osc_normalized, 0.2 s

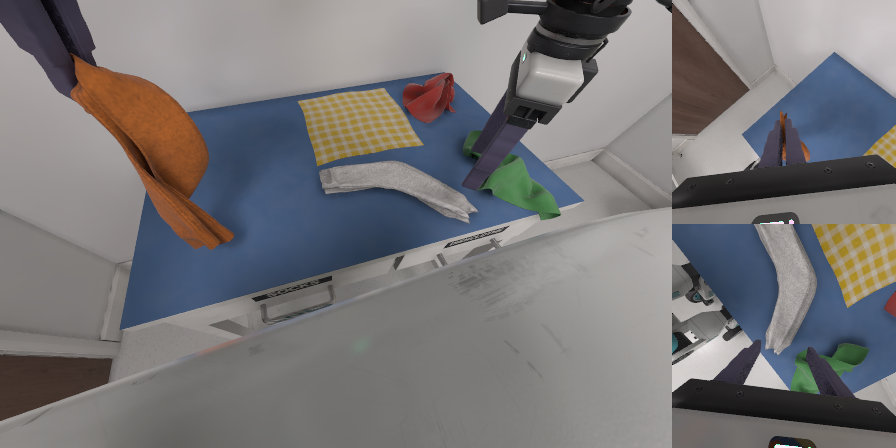R 336 -344 862, 0 0 -100, 71 -71 0, 84. L 428 134 1026, 28 38 -88, 79 -61 -1, 6. Base. Head -19 58. Camera 135 -22 1138, 50 -17 -85, -32 -95 0

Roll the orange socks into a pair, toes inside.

[0.000, 0.000, 0.000, 0.000, 0.000, 0.000, -0.31, 0.053, 0.121, 0.093, 0.088, -0.072, 0.024, 0.89, 0.000, 0.000, 0.000, 0.000, 0.000]
